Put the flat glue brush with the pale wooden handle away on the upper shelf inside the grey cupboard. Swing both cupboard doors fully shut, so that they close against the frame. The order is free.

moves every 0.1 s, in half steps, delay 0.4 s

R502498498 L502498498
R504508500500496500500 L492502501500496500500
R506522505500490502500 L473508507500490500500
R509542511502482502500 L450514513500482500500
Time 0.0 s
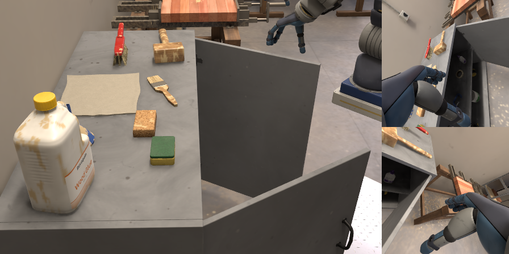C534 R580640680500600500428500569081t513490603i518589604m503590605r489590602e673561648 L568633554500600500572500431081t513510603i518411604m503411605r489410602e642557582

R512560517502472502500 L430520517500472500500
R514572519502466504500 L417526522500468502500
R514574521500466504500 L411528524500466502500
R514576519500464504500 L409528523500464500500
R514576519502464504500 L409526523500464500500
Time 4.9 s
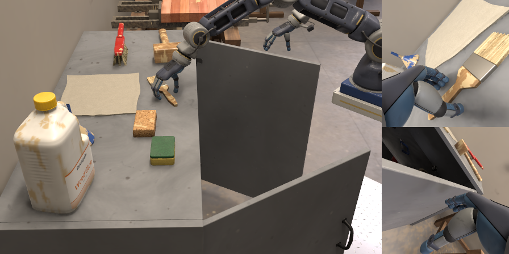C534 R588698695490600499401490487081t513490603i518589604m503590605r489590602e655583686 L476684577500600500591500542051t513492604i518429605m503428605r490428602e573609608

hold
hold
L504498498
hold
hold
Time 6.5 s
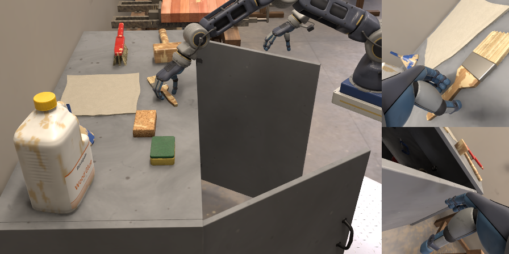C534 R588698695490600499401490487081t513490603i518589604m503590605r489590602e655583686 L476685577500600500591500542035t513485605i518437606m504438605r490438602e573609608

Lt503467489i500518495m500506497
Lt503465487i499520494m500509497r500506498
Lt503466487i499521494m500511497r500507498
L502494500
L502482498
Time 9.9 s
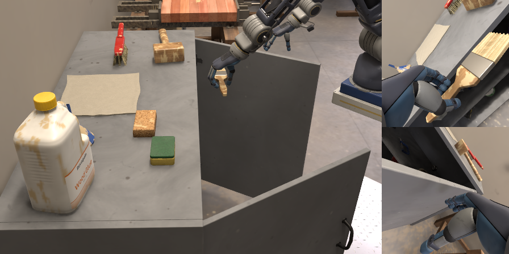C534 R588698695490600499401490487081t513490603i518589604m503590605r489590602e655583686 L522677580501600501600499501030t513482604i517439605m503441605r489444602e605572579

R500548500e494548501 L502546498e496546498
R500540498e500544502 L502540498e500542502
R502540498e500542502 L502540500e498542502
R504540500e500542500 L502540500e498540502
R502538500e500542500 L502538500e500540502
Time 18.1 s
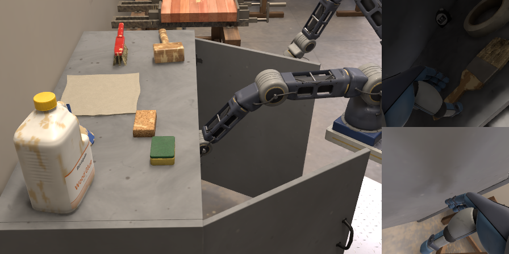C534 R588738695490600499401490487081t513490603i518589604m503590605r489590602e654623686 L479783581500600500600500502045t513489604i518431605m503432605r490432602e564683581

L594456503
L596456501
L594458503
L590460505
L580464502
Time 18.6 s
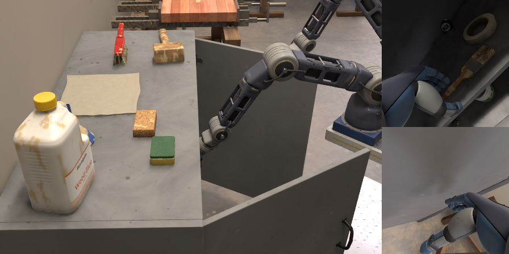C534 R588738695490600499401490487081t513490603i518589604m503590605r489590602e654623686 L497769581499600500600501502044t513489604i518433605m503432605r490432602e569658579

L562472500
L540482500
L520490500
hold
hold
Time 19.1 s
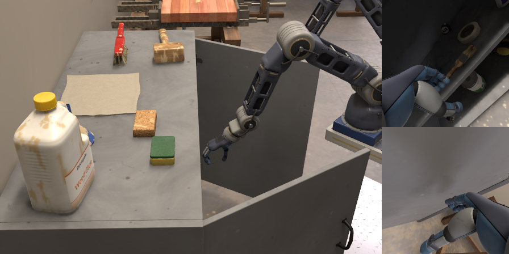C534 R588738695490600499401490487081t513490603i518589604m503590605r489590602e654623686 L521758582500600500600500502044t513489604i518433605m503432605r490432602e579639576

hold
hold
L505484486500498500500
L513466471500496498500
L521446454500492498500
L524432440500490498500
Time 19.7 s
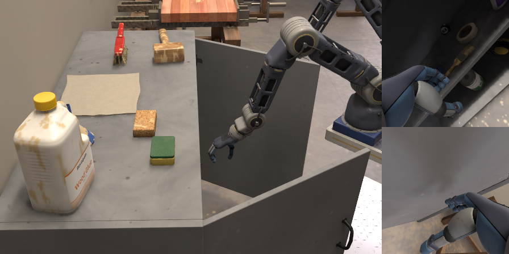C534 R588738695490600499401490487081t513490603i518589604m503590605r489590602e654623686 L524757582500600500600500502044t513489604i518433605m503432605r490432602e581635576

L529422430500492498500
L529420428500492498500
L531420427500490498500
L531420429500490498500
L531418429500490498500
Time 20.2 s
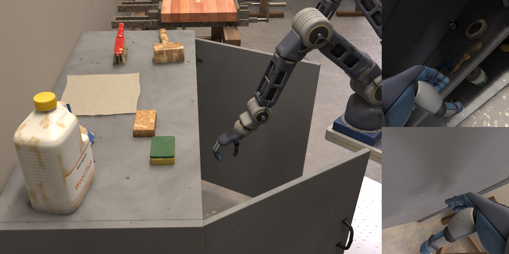C534 R588738695490600499401490487081t513490603i518589604m503590605r489590602e654623686 L529745571502600500600498508044t513489604i518433605m503432605r490432602e589627572

L529418426500490498500
L529420426500490498500
L529420428502490498500
L531420429502490496500
L531420427500490498500
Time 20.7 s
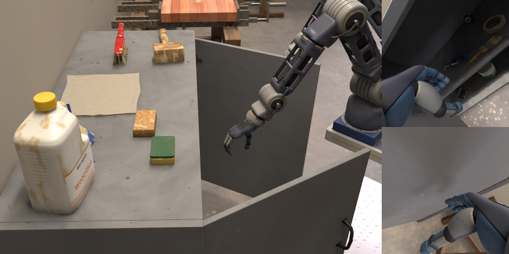C534 R588738695490600499401490487081t513490603i518589604m503590605r489590602e654623686 L537723551503600500599497517044t513489604i518433605m503432605r490432602e609613564

L531422427500492498500
L533424425500492498500
L540430423500490498500e533488507
L546436420500492498500e523488516
L552444419502494498500e515492513
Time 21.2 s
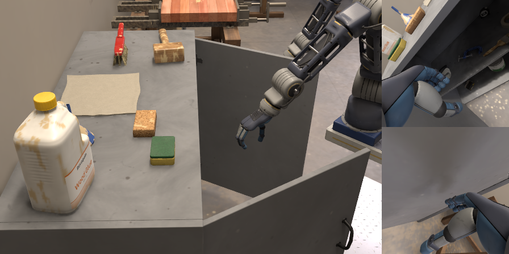C534 R588738695490600499401490487081t513490603i518589604m503590605r489590602e654623686 L544702532505600501596495526044t513489604i518433605m503432605r490432602e628606559

L556452417502494498500e511494507
L562464416500494500500e508498501
L568474416500496500500e506500497
L574486419e503504488
L578496419e500506482
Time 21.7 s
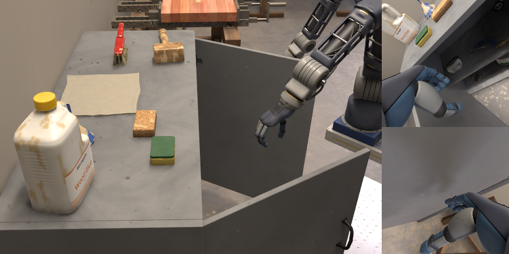C534 R588738695490600499401490487081t513490603i518589604m503590605r489590602e654623686 L556685510507600503594492533044t513489604i518433605m503432605r490432602e637603560

L580504419e496510478
L580508421e495514473
L580518425e491518467
L575534431e490522463
L557560453e487522465
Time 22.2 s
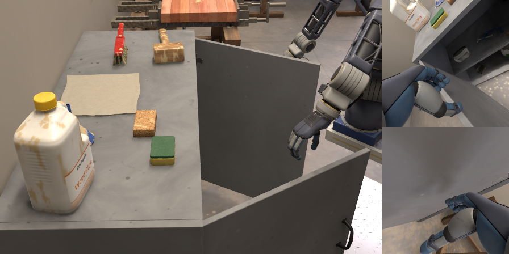C534 R588738695490600499401490487081t513490603i518589604m503590605r489590602e654623686 L575680488507600503593492535044t513489604i518433605m503432605r490432602e638604558

R500498496 L536582479e487520469
R493498485 L511584509
R485498472 L493570529498498500500
R478498462 L480542540
R474496453500498502500 L473516546500502500500
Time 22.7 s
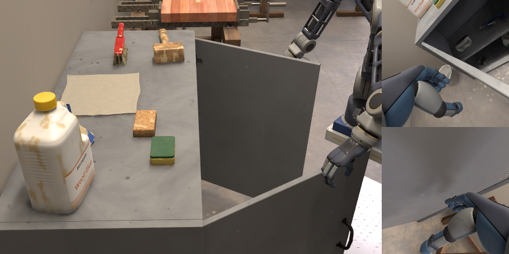C534 R588738695490600499401490487081t513490603i518589604m503590605r489590602e654623686 L593691472507600503593492535044t513489604i518433605m503432605r490432602e635609548

R471494447497498508500 L463504551500504504500
R466490440497498512500 L457504554497506506500
R458488432498496516500 L444506559497510508500
R452486431498496518500i502504499 L440506556497510510500
R448488435496498518500 L436508556497510510500
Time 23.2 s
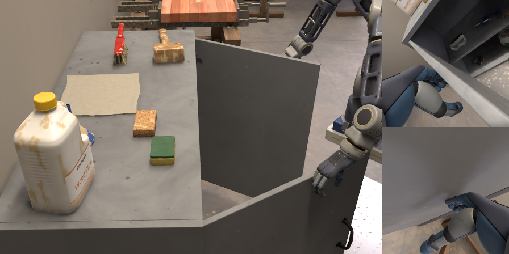C534 R583737686489599499402489486081t513490603i517588605m503590605r489590602e651623681 L589704480507600502593493535044t513489604i517433605m503432605r490432602e633610548

R446490436496498516500 L434508554497510510500
R444490440498496516500i499500500 L431508550499510510500
R439488444498496518500i499500500 L429508545499510510500
R437488448496498518500i499500500 L428510541499510510500
R435488449496498518500i501500500 L426510535497510510500
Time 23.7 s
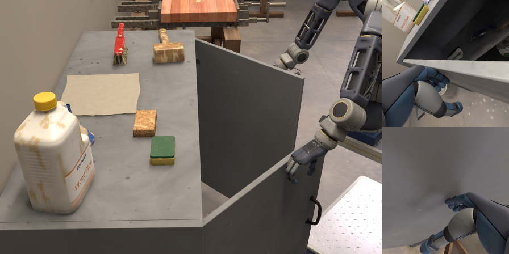C534 R569735668475597496404475485081t513490603i518589604m503590605r489590602e643624672 L573706496499600499596501527044t513489604i517433605m503432605r490432602e633607553

R432488455496498518500e469526471 L425508531497510510500
R432488459496498516500 L425506527499510510500
R435488466498496516500 L427506523499510510500
R438490472499498514500 L430506517499510510500
R440490476497498514500 L435506512499508508500
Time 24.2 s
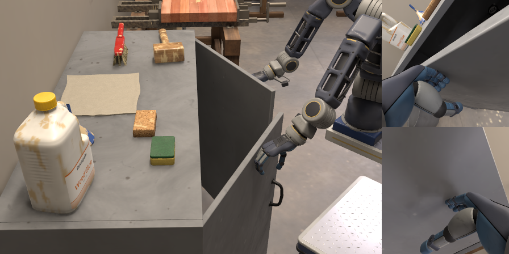C534 R551732654461592492410460483081t513490603i517588604m503590605r489590602e635629664 L552709508490599498598510518044t513489604i517433605m503432605r490432602e628610551

R444490480497498512500 L441504508499506508500
R449492485497498512500 L445504505499506508500
R453492487497498512500 L451504503499506506500
R457492492499498510500 L456502502499506506500
R463492492499498508500 L462502500499506506500
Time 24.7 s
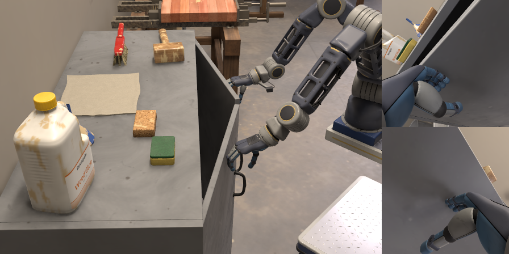C534 R533730646449586489416448482081t513490603i518589604m503590605r489590602e627638660 L533711513482598498598518509044t513489604i517433605m503432605r490432602e620616546

R468494495497500508500 L466502499500504504500
R470494497497500508500 L470500497500504504500
R474494497499500506500 L474500497
R480494498499500506500 L480500496500502504500
R490496499 L490498499
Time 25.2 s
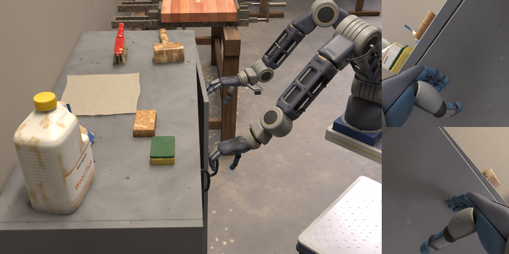C534 R521728643443581487421441482081t513490603i518589604m503590605r489590602e622646659 L520713514477597499597523504044t513489604i517433605m503432605r490432602e613623543

L498498500
hold
hold
R519496508 L519498492
R539496516 L540498484t500499501
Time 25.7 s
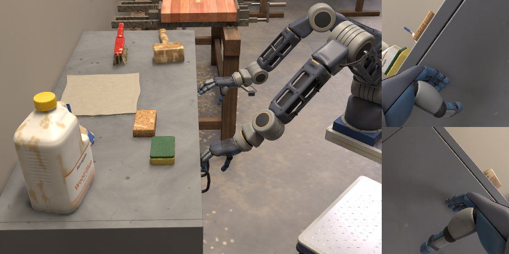C534 R515728643439578486424437482081t513490603i518589604m503590605r489590602e620650659 L514713513475597499597525502044t513489604i517433605m503433605r490432602e609626541

R560498526 L563496476
R571500531 L573498473
R564498528 L565498474
R544498520 L548500483
R525498510 L525498490
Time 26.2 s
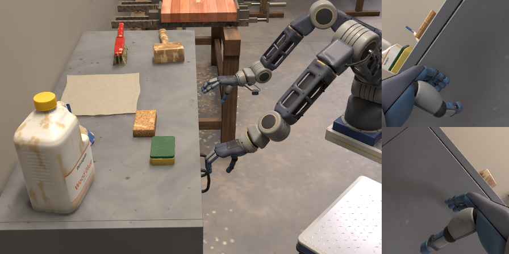C534 R520727645439578486424437482081t513490603i518589604m503590605r489590602e621648661 L519713511474597499597526502044t513489604i517433605m503433605r490432602e612625540

hold
hold
hold
hold
hold
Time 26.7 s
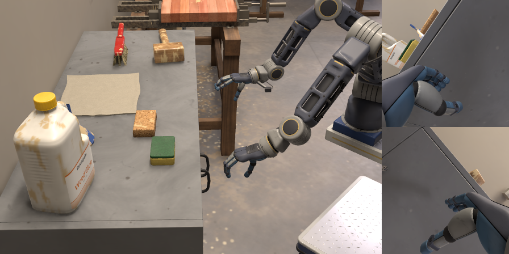C534 R532727650439578486424437482081t513490603i518589604m503590605r489590602e626641665 L531713506474597499597526502043t513488605i517433605m503433605r490432602e620622538

hold
hold
L504498500
hold
hold
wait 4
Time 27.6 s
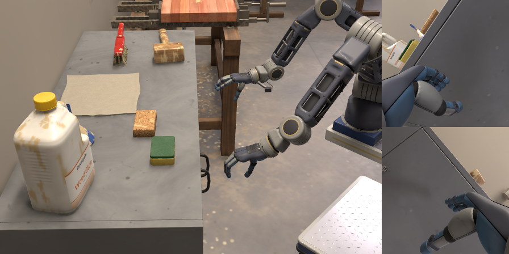C534 R532727650439578486424437482081t513490603i518589604m503590605r489590602e626641665 L532713506475597499597525502043t513488605i517433605m503433605r490432602e620622538

hold
hold
hold
hold
hold
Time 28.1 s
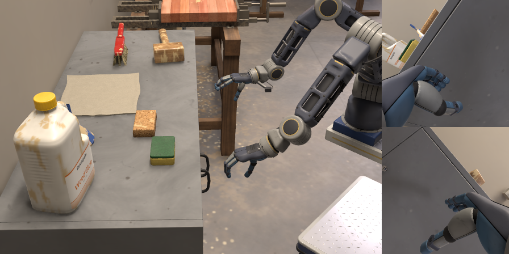C534 R532727650439578486424437482081t513490603i518589604m503590605r489590602e626641665 L532713506475597499597525502043t513488605i517433605m503433605r490432602e620622538

done
